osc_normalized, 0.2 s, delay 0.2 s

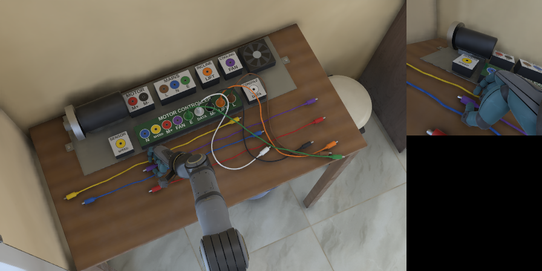R 614 31 15, 1 50 -87, 100 -1 0, 10, tips 14 23 91, 15 56 91, 5 36 62. Base. Camera 153 65 1424, 32 -14 -94, -41 -91 -1

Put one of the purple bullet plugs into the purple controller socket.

[0.000, 0.000, -0.003, 0.000, 0.000, 0.000, 0.75, 0.000, 0.000, 0.000, 0.000, 0.000, 0.000, 0.000, 0.000, 0.000, 0.000, 0.000, 0.000]
